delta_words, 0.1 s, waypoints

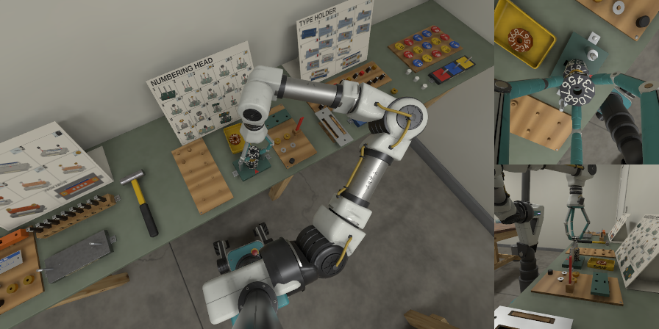R 18 725 328, 0 100 0, 48 0 -88, 45, tips 0 -28 199, 26 15 199, -25 14 199. Camera 868, 0 93 36, 100 0 0

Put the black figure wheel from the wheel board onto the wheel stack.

R up 1 tipaway 0 close 15t500515496i479488494m521488493
